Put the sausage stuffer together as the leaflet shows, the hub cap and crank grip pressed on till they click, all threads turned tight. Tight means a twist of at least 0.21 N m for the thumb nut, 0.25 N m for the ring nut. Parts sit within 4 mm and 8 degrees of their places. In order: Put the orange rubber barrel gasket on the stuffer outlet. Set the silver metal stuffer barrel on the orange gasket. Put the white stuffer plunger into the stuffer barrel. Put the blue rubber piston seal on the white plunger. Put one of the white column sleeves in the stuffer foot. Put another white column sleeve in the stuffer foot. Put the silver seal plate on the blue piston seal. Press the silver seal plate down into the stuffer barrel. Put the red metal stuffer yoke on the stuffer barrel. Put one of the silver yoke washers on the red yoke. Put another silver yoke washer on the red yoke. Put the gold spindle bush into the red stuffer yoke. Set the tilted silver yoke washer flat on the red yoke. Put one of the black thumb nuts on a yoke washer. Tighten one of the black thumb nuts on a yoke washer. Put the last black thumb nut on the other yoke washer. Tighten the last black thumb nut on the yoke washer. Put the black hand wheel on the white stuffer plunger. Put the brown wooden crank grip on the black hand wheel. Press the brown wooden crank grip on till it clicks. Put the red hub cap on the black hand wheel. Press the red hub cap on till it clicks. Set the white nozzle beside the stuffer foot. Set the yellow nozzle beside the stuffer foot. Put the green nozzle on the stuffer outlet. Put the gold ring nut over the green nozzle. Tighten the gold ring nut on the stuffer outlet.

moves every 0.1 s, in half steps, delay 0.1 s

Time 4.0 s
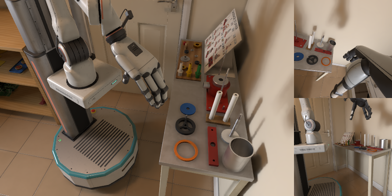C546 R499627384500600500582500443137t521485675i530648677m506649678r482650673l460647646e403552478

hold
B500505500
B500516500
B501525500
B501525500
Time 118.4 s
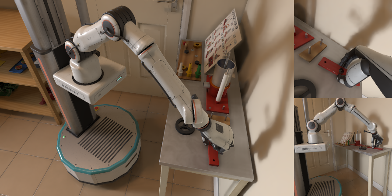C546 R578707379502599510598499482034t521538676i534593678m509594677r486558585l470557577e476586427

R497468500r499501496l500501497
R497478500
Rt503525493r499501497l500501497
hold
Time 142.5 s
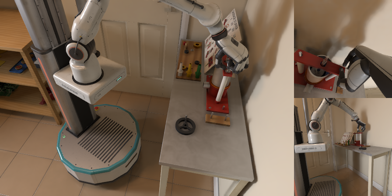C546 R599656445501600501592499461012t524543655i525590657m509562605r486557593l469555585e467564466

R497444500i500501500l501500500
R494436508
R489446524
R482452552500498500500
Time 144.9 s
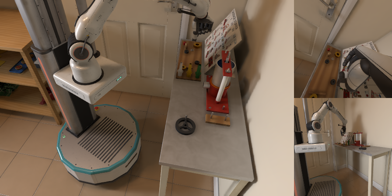C546 R580672548500600499538501593012t524543655i525591657m509562605r486557594l470555585e478574489

R512560588503466500500
R514564585503468500500
R514568582503470500500
R513574574504470498500
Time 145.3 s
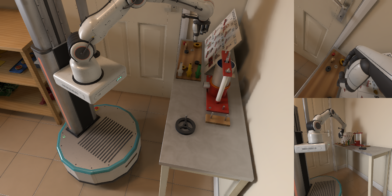C546 R583686567499600499514501599012t524543655i525591657m509562605r486557594l470555585e490592499

R513580564504474498500
R511580544501484498500
R505572527501492498500
R503540510
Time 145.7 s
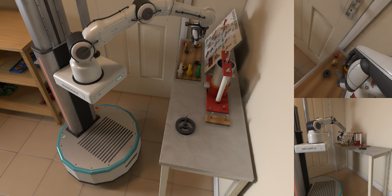C546 R585702578500600499500501600012t524543655i525591657m509562605r486557594l470555585e498611506

R500516500
hold
R498498499
hold
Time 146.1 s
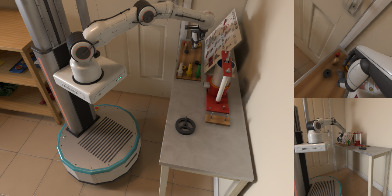C546 R585704578500600500500500600012t524543655i525591657m509562605r486557594l470555585e498612506

hold
R498514499
R498528499
R496536499
R497530500
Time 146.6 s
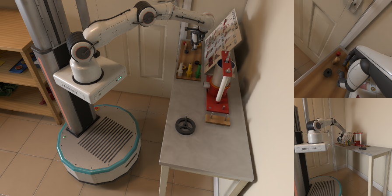C546 R585708578500600500500500600012t524543655i525591657m509562605r486557594l470555585e499615506

R497522500
R498514499
R498504499
hold
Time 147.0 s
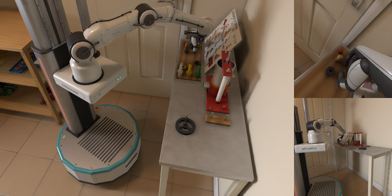C546 R585713578500600500500500600012t524543655i525591657m509562605r486557594l470555585e499617506

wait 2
R498496499t500503499i500497500
Rt500505499i500495500
Ri500495500
Rt500503500i501495500
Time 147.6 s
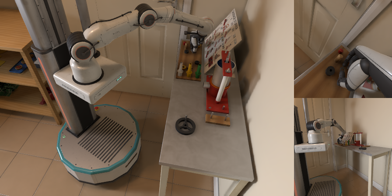C546 R585713578500600500500500600006t524547654i525587657m509562605r486557594l470555585e499617506

Ri501495500
Rt500498500i500499499
Rt501500498i500498498m500500499r500500499l500500499
Rt501503498i501496498m500500495r500500496l501500496
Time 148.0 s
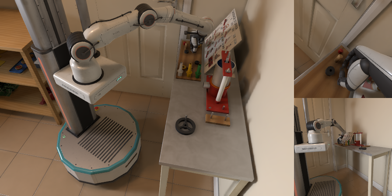C546 R585713578500600500500500600005t524547654i525584656m509562605r486557594l470555585e499617506

Rt501505499i501495499r500500496
Rm500500495r500500496l501501496
Rm500500496r500500496l501501496
Rt500505498m500500496r500501496
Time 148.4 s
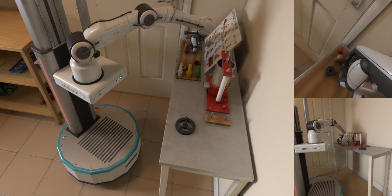C546 R585713578500600500500500600005t525547655i526584657m509562598r486557588l470556579e499617506

Rm500500496r500501496l500501497
Rm500500496r500501496l500501497
Rm500500496r500501496l500501497
Rm500501496r500501496l500501497
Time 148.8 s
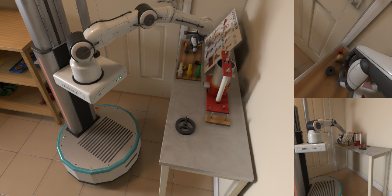C546 R585713578500600500500500600005t524547655i526584657m509562593r486558583l470557575e499617506

R496498499
R496494499m500502498r499502498l500501498
R498492499
R498486499
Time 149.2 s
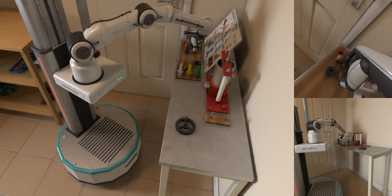C546 R585712578500600500500500600006t524547655i526584657m509564590r486559580l469559573e499616506

R498480499r500502499l500501500
R497468500
R497466500
R497476500
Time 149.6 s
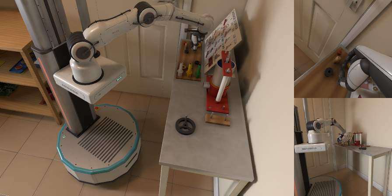C546 R585707578500600500500500600006t524547655i526584657m509564589r486561579l468560572e498613506

hold
hold
hold
R510476480500506500500
R523454462500512500500
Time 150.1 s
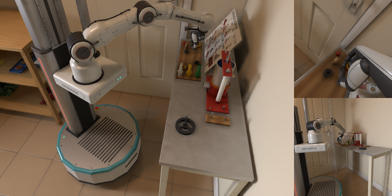C546 R585706578500600500501500600006t524547655i526584657m509564589r486561579l468560572e498612505

R532434446501520498500
R532430436500526500500
R531424428500528500500
R524428427500528500500
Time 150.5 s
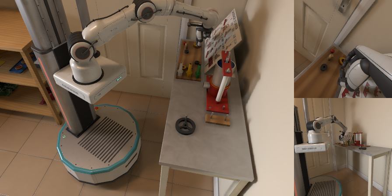C546 R592692565500600500517500599006t524547655i526584657m509564589r486561579l468560572e496601498

R518426425500528500500
R512426423500528500500
R505428422500528500500
R501430422497528500500
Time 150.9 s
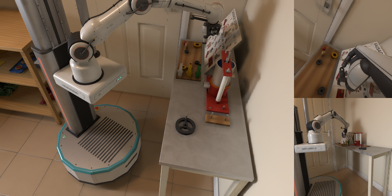C546 R597677549500600502538498593006t524547655i526584657m509564589r486561579l468560572e490587489

R496430418497528500500
R493434418497526500500
R491438414497526500500
R491440411500528500500
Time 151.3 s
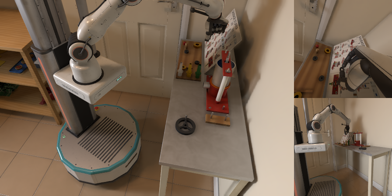C546 R597662531501600501557499582006t524547655i526584657m509564589r486561579l468560572e481575482

R492444413500528500500
R497448406497528500500
R505458407497526500500
R514470404499524502500
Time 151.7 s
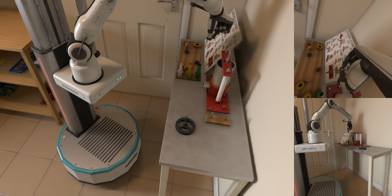C546 R596651511501600501573498568006t524547655i526584657m509564589r486561579l468560572e473568476

R527484401499516502500
R537500407499508502500
R541514425497504500500
R535522446
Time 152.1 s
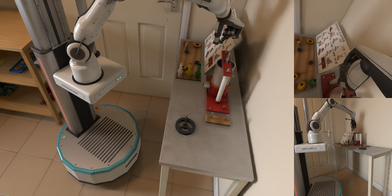C546 R603649491500600501580499560006t524547655i526584657m509564589r486561579l468560572e478572470

R519514472
hold
hold
hold
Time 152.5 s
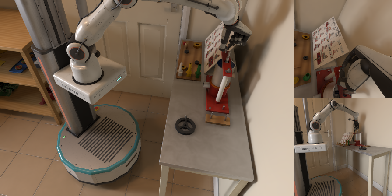C546 R607652485500600501580500560006t524547655i526584657m509564589r486561579l468560572e481575468

R497500500500500497500
hold
R497506500t501504498i500495497
R497510500
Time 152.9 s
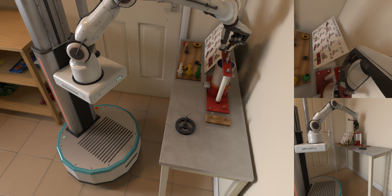C546 R607652486501600500580499560006t524547655i526584657m509564589r486561579l468560572e480574468

R497508500
hold
hold
R498510499
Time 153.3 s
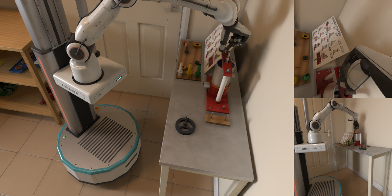C546 R607654486501600500580499560006t525546655i525583656m509564589r486561579l468560572e481574468

R498518499t501504499i500497499
R496518499t500502499i500499500
Rt500499500i500502501
Rt499495501i499506501m500499503r500499502l500499502
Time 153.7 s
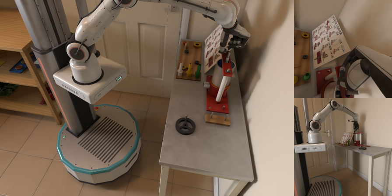C546 R607657486501600500580499560003t525548654i526581655m509564589r486561579l468560572e481575468

Ri499507501m500499507r500498506l501497504
Rt500498500m500499508r500498504l502496505
Rm500500509r500498508l501499505
Rm500499507r500499507l500500505
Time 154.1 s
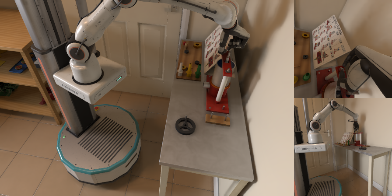C546 R607656486501600500580499560011t524544655i525589657m509563597r486559585l469556577e481575468

Rm500498505r500499506l500500504
Rm500500503
Rm500500503r500500503l501500502
Rm500501502r500500502l501500502
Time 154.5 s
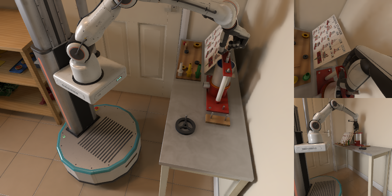C546 R607656486501600500580499560011t524544655i525590657m509561605r486557593l469556583e481575468

hold
R497492500l500499502
R497470500
R497446500
R492446504l501500500
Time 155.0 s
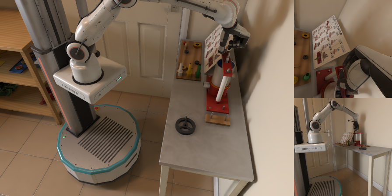C546 R607653486501600500580499560011t524544655i525590657m509562605r486557594l469555585e480574468

R481464511
R467484522
R456496529
R470500522
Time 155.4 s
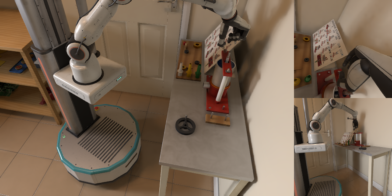C546 R603647489502600500580499560011t524544655i525590657m509562605r486557594l470555585e474569470

hold
hold
R497498498
hold
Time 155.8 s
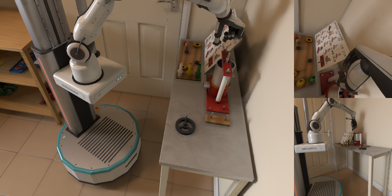C546 R600647491501600500580499560011t524544655i525590657m509562605r486557594l470555585e473568471

Rt500496506i499506508m499500506
Rt500480518i497524519m498507532
Rt500462521i504543520m497539561
Rt498455513i507542510m499575560
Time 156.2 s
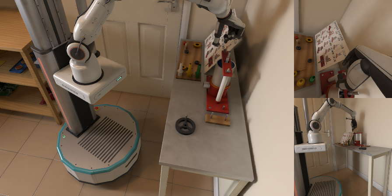C546 R600647491501600500580499560052t524522673i524619677m507571644r486557594l470555585e473568471

Rt498464503i505527501m502569534
Rt498481498i506510499m503546508
Rt499492498i505506499m502519500
hold
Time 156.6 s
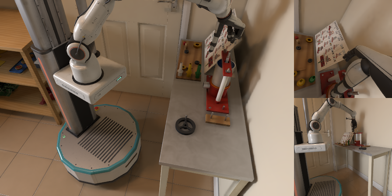C546 R600647491501600500580499560137t522486676i533646678m509647678r486557594l470555585e473568471

hold
hold
Ri500502499
hold
hold
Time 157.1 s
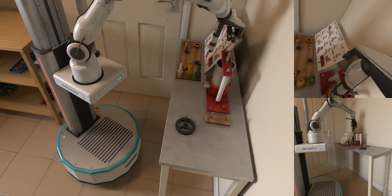C546 R600647491501600500580499560137t522485675i534645678m509649678r486557594l470555585e473568471

hold
R475500506505506507500t500507501i500501499m500498500
R452502513512514514500t500512501i500496499m500492500
R440504514517524524500t500515501i500493499m500488500
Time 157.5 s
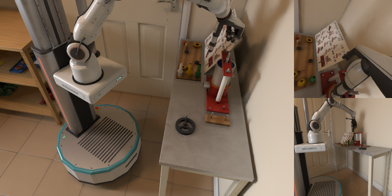C546 R597647492498600503582500557134t522489676i533641679m509647678r486557594l470555585e471566471

R442508513519532530500t499513500m500488500
R444512512520536536500t499513500i500492499m500488500
R445512515520538536500t500513500i500489500m500488500
R446512514518538535500t500514500i500488500m500488500
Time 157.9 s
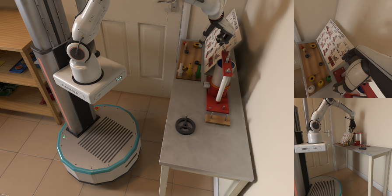C546 R584649496478596520592513537102t521507677i533631678m509631678r486557594l470555585e467564470

R449514513517538536500t500511500i500488500m500488500
R453512511514538537500t500509500i500488500m500488500
R456514511513538536500t500509500i500488500m500488500
R459514513511540534500t500508500i500488500m500488500
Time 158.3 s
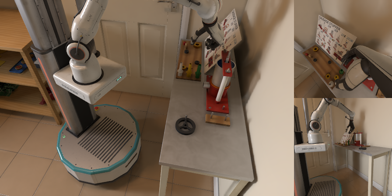C546 R573652500463584541593535511072t521522677i533614678m509615678r486557594l470555585e464562470

R463514512510540536500t500508500i500488500m500488500
R466512511507538536500t500501500i500498500m500498500
R470512509506538535500t501517497i500492499m500492498r500500497l500501497
R471510511504540534500t500502500i500497500m500497500r499500500l500501500
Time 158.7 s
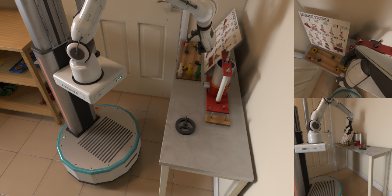C546 R565655503458569559580559487053t521529677i533604678m509604678r486557594l470555585e464562470

R474510510501540534500t500502500m500498500r500500501l500500501
R477512510501540534500t501514497i499491498m500492498r500500498l500500499
R478512508500540533500t500498500i501500500m500500501r500500501l500499500
R478510508498542534500m500502501
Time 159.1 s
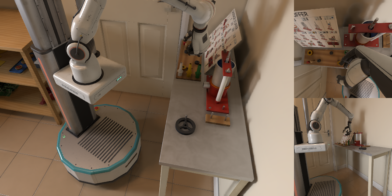C546 R560657506463558573555577467031t522543675i533595677m509596676r486557592l469556583e464562471

R480510510497542533500t499490502i501505501r500500502
R481512511494542533500
R484510510494540533500
R487508510492540532500
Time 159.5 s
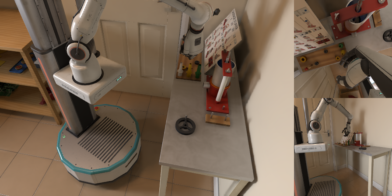C546 R557659509474553581525585453046t521533676i534600678m509600678r486557594l469555584e464562472

R489508511491542531500
R489508511489542530500
R489510511488542531500
R493508512486540530500
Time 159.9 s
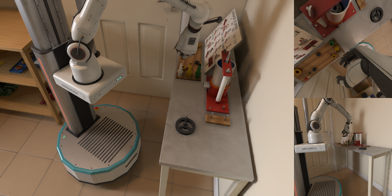C546 R555662512490554583483582445046t521533676i534600678m509600678r486557594l469555584e465563474

R493508512486540530500
R494508513485540529500
R496508512483542528500
R497508513482542529500
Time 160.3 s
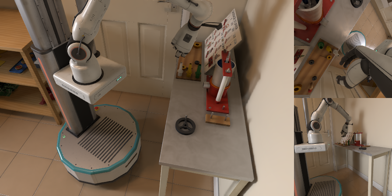C546 R555664514503563578449568447046t521533676i534600678m509600678r486557594l469555584e469565477

R499510514481542528500
R502512514479540527500
R502512514479540527500
R503516515477540525500
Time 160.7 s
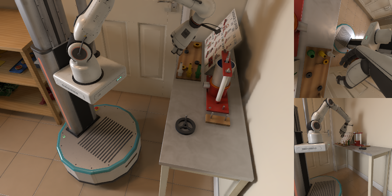C546 R556667517512576564421546459046t521533676i534600678m509600678r486557594l469555584e475570480

R505520517476540524500
R506522515476540524500
R506528515476540524500
R507536513474540523500
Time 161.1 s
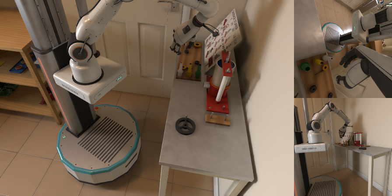C546 R558673519513589544405523481046t521533676i534600678m509600678r486557594l469555584e483578485

R509544515473538522500
R509558515471538521500
R507572513471536518500
R505576507480528512500
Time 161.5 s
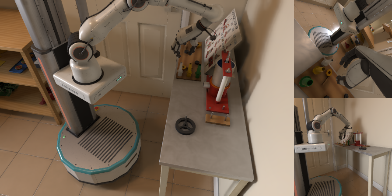C546 R559685521506598519400504507046t521533676i534600678m509600678r486557594l469555584e494592490

R503572502487518507500
R500542500
hold
hold
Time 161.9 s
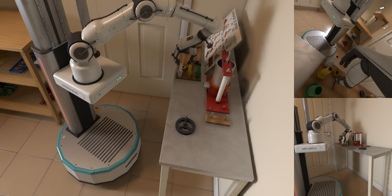C546 R560698521501600510402500518046t521533676i534600678m509600678r486557594l469555584e497599491

hold
R498516499
R498534499
R498540499
